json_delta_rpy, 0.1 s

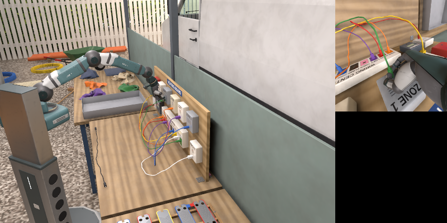R 625 -476 275, 6 -77 -64, 51 57 -64, 2, tips 20 35 107, 18 58 108, 7 46 62. Base. Camera -909 -1315 964, 81 43 -40, 45 -89 -4

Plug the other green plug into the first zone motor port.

{"arm": {"position": {"x": -0.3, "y": 0.4, "z": 0.5}, "grip": 0.00, "thumb": {"thumb_x": 0.0, "thumb_y": -7.0, "thumb_z": 3.5}, "index": {"index_x": -1.1, "index_y": 7.0, "index_z": 3.5}}, "base": {"forward": -0.3, "left": 0.0, "turn_left": 0.0}}
